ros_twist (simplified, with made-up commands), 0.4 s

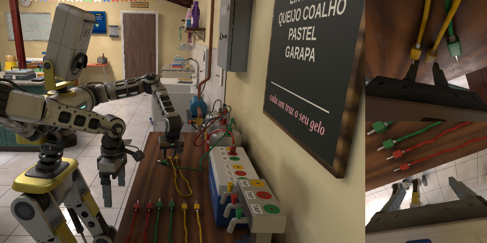R 344 -290 102, 0 0 -100, 0 -100 0, 110. L 433 202 18, -16 44 -89, -94 -35 0, 35. Base. Camera 619 -1019 553, -10 95 -28, 99 11 2

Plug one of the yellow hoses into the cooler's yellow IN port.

right_twist: {linear: {x: 0.000, y: 0.000, z: 0.000}, angular: {x: 0.00, y: 0.00, z: 0.00}}
right_gripper: {position: 0.110}
left_twist: {linear: {x: 0.010, y: -0.059, z: -0.001}, angular: {x: 0.00, y: 0.00, z: 0.00}}
left_gripper: {position: 0.033}
cmd_vel: {linear: {x: 0.000, y: 0.000}, angular: {z: 0.000}}
